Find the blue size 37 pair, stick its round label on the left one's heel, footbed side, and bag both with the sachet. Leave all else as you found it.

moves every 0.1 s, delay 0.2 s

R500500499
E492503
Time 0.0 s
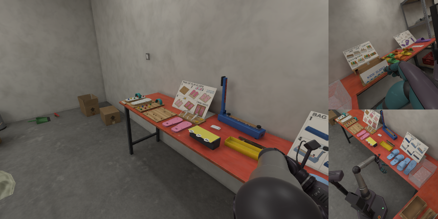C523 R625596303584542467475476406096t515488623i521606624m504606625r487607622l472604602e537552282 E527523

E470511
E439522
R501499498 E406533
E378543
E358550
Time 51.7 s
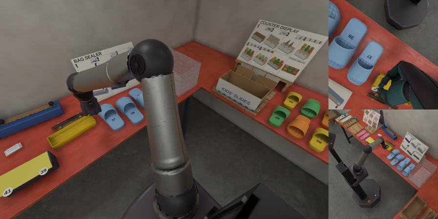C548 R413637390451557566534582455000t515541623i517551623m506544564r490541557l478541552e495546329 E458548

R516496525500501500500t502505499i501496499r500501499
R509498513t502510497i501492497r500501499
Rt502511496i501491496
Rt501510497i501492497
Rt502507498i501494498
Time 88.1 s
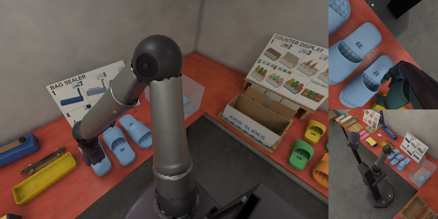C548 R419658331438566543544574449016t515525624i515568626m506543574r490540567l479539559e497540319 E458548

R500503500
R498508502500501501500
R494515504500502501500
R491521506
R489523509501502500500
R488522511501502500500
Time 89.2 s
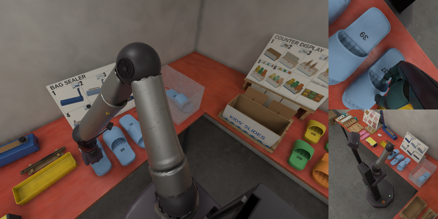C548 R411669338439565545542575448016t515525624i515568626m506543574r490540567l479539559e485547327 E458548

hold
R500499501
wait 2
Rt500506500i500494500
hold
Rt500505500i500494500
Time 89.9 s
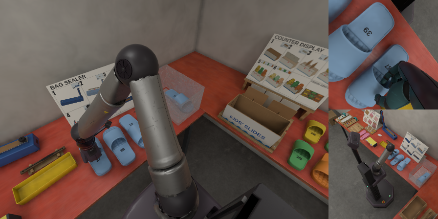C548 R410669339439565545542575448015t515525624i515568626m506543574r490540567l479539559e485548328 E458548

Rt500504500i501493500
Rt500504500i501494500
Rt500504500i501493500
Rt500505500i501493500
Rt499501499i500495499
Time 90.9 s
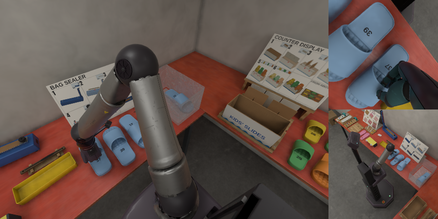C548 R410670339439565545542575448000t515536624i516553625m506543573r490540565l479539559e485548328 E458548

Rt502513496i503486495m500500498
Rt502515495i502486494r500501499
Rt502515495i502485494l501500499
Rt502516494i503484493m500500499r500500499
Rt503518494i503483493l500501499
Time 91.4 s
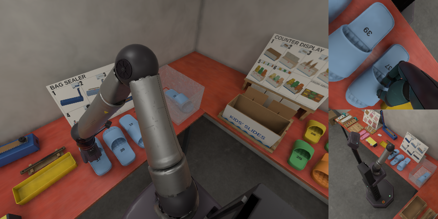C548 R410669339439565545542575448000t515537624i516552625m506543570r490541562l478539556e485548328 E458548

Rt503519493i503482492m500501499r500500499
Ri500481491
Rt503520492i501480490m500500499r499500499l500500499
hold
R501497500t504522491i504478490m500500499r500500499
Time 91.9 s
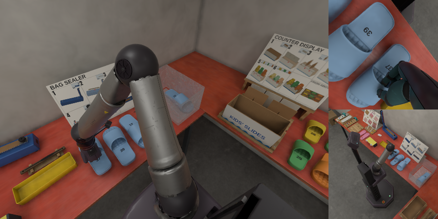C548 R410669339439565545542575448000t514538624i517552625m506544568r490541561l478540555e485548328 E458548

R501492500t504523490i504478489m500500499
R501481500t505524490i505476488r500501499l501500499
R501468500t505525489i504476487m500500499
R501454501i505475487
R503441503t505527487i505475486r500500499
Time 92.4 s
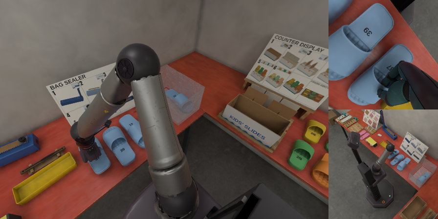C548 R410666339439565545542575448000t514538624i517551625m506544567r490542559l479540554e488546327 E458548

R508436513502498500500t505528487i505474486m500500499l500501499e542484485
R517440528506496500500t506529486i506473485e548489491
R528449543509494500500e550493493
R537458552510493500500t506531484i506471483m500500499r500501499e549495491
R544465555509494501500e551499495
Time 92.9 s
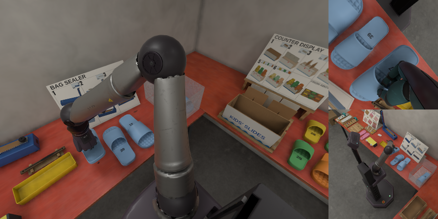C548 R413643345438564546543577452000t515539624i517550625m507544566r490542558l478541553e505540322 E458548

R548469555507495501500t507532483i507470481m500501499e550502496
R551472555506496501500t507533483i507469481l500500499e548504495
R552473554505497501500t507534482i507468480r500500499
R554475553504498501500
R555476552504498501500t508536480i508467478m500500499
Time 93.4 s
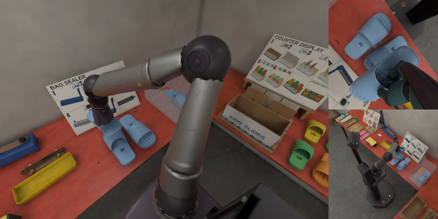C548 R431629368434558547546581464000t515539624i517550625m507545564r490543558l478541552e526541319 E458548

R556477552
R556477551503499501500t508537479i508465477r500501499
R557479551
R557480550501500502500e530517503
R558481550
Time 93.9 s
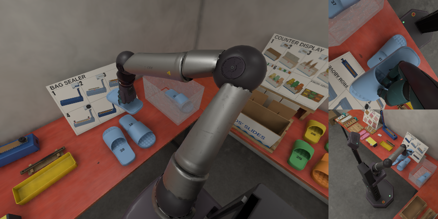C548 R453619390431555548546584469000t515539624i517550625m507545564r490543557l478541552e542546319 E458548

R559483549500500502500
R560484549500501502500
R561487548499501502500
R562490547498502503500
R562494545497503503500
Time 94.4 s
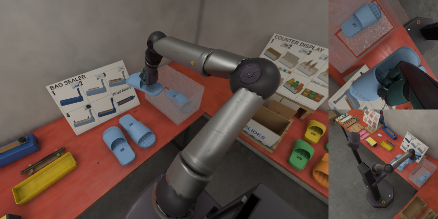C548 R477611411430553548543585469000t515539624i517550625m507545564r490543556l478541552e553555322 E458548

R557498540497504504500
R551502534496504503500
R540503525496504503500
R528503517
R516502509499502501500
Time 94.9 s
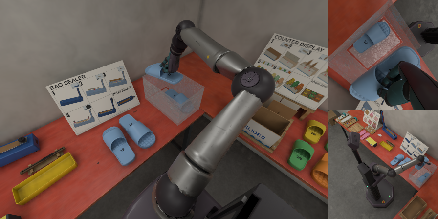C548 R501610428429552548538585463000t515539624i517550625m507545564r490543556l478541552e557566330 E458548

R507501503
R503500500500501500500
hold
hold
Rt509537478m500500499l500501499
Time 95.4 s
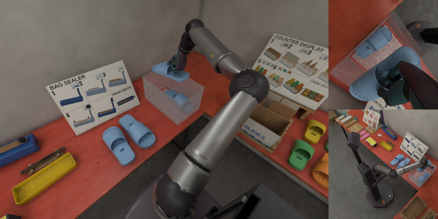C548 R507611432430552548536585461000t515539624i517550625m507545564r490543556l478541552e558568332 E458548

hold
hold
R499498498
R498498497
hold
hold
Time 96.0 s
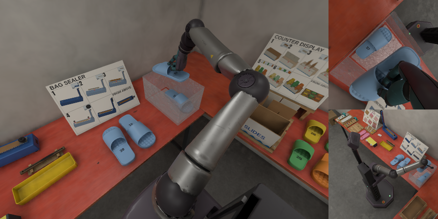C548 R507611432430552548536585461000t515540623i517551625m507545563r490543556l478542551e557568332 E458548

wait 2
R500503499t508534481i507467479
R499510498t508531484i506471483
R499522498t508528486i506474485e504504501
R499533499t507526488i505475487e506507501
R498545499t507524489i505477488
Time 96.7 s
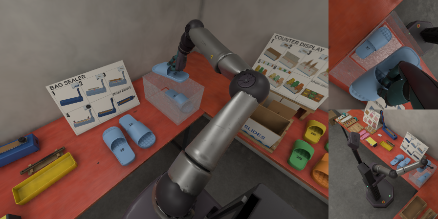C548 R507613432430552548536585461000t515539623i517551625m507545563r490543556l478542551e558568332 E458548

R498552499i505478489
R496556497t506523490i504479490
R495557496t506522490
R493555494501499500500t506522491i504480490
R492554492
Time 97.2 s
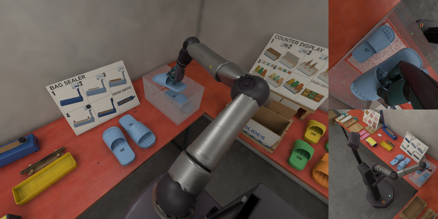C548 R506633432430552548535585461000t516539624i517551625m507545563r490543556l478542551e562575334 E458548

R490552491501500501500t506521491
R490550490501500501500
R492544492t505522491
R494538494i504481491
R497530496
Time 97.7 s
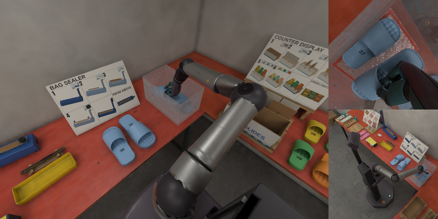C548 R502656429429551549535586462000t517538624i517551625m507545563r490543556l478542551e565583336 E458548

R498526497
R499521497
R499517498
hold
hold
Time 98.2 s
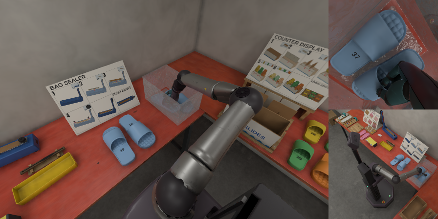C548 R501668428429550549535586462000t516538624i517551625m507545563r490543556l478542551e566588338 E458548

R500500499
hold
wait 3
Rt504517493i503484493
Rt501507498i501494498
Rt500499500i500501500
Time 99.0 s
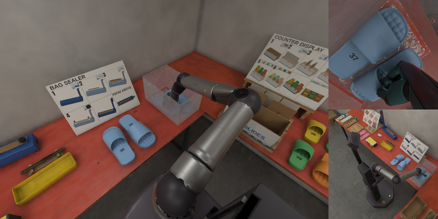C548 R501670428429550549535586462000t516538624i517551625m507545563r490543556l478542551e566589339 E458548

Rt500497500i499503500
Rt500495500i499504500
Rt500487500i498514499m500500502r500500503l500499501
Rt500491500i499515499m500499507r500498506l501497503
Ri499514498m500499505r500496505l501498506
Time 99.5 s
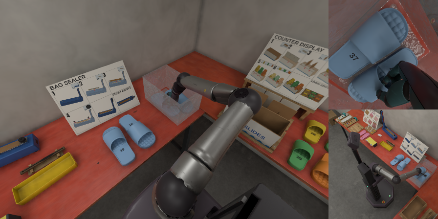C548 R501670428429551549535586462005t516532624i516559626m507545563r490543557l478542551e565589339 E458548

Ri500504500m500499507r500498505l501499504
Ri500498501m500500505r500500503
Rt499500500m500500505r500501503l500500502
Rr500500502
Rl500500502
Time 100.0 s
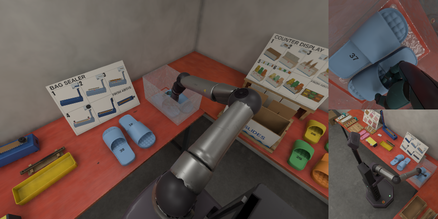C548 R501670428429551549535586462015t515526624i515568625m507543573r490541564l479540556e565589339 E458548

Rr500499501l500500502
hold
R501499497499500499500
R503499496496500496500
R506499493492500492500
R509498491489500489500
R511492489488501488500e480481507
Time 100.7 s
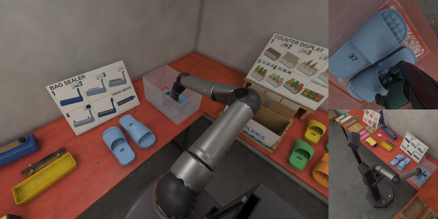C548 R501670427430553547537584460014t515526624i515568625m507543574r490540566l478540559e564587340 E458548

R511483489489501490500
R510470490493501493500
R510460492
R508447496502501500500
R507438500505502501500
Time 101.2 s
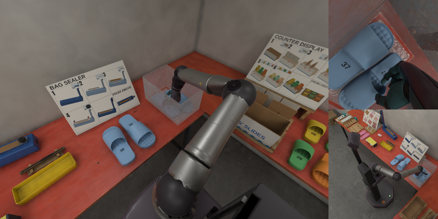C548 R506664423439569539547572448014t515526624i515568625m507543574r490540566l478540559e559578339 E458548

R505433502507503502500
R504433503507504502500
R504440503507504502500
R503449504506503502500
R502463502504502501500
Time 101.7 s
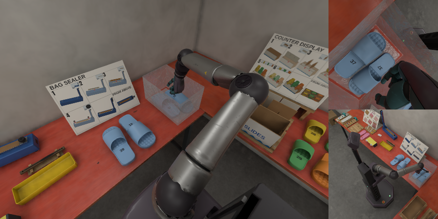C548 R509639424440565546544576452014t515526624i515568625m507543574r490540566l478540559e559567331 E458548

R501475501503501501500
R501486500
hold
R500497499
hold
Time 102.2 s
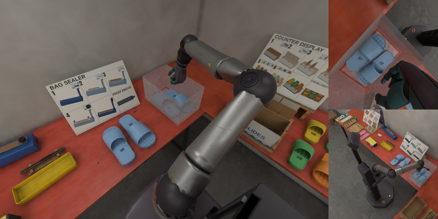C548 R510626426440561551542579455014t515526624i515568625m507543574r490540566l478540559e558564328 E458548

hold
hold
R495496498t500488500i500511500
R490492496501501500500t500476500i500523500
R480485493502501500500t500478500i500522500
R470477491503502499500
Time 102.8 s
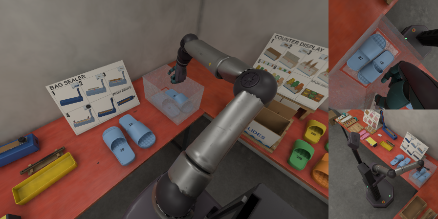C548 R509625425440561551541579455031t515515624i515579626m507544574r490540566l478540559e558563327 E458548

R459469488504502499500
R452463486504502499500
R452464486504502500500
R457467487
R469476490503501500500
